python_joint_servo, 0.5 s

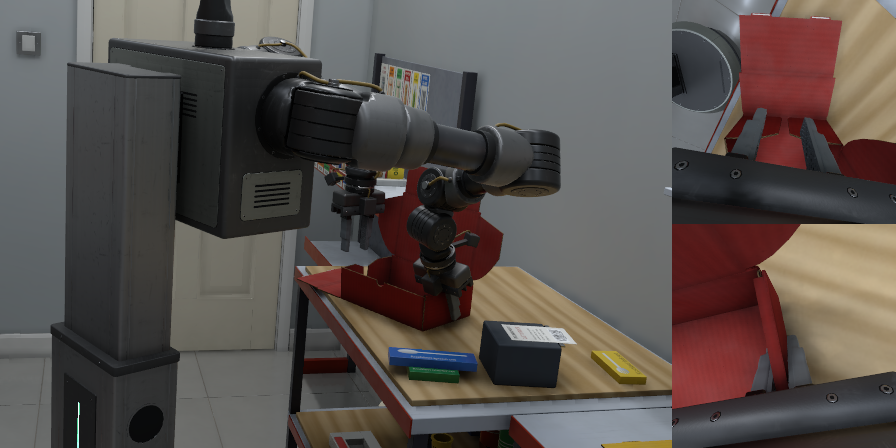R joints 83 22 -111 103 -62 -38 -14, 557 -151 36, 45 1 -89, 2 -100 0, 9. L joints 98 13 -114 92 -68 6 70, 534 115 113, 1 0 -100, 99 -16 1, 40. Torso joints 799. Base. Camera -794 -1184 599, 68 70 -23, 73 -68 8
right.servo_j([1.441, 0.384, -1.932, 1.796, -1.084, -0.666, -0.241])
right.gripper.move(0.009)
left.servo_j([1.702, 0.222, -1.983, 1.608, -1.184, 0.109, 1.219])
left.gripper.move(0.040)
torso.move(0.799)
base.move(0.000, 0.000, 0.000)

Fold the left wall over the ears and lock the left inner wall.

right.servo_j([1.425, 0.384, -1.944, 1.803, -1.061, -0.718, -0.244])
right.gripper.move(0.006)
left.servo_j([1.739, 0.350, -2.149, 1.674, -1.041, 0.106, 0.411])
left.gripper.move(0.020)
torso.move(0.798)
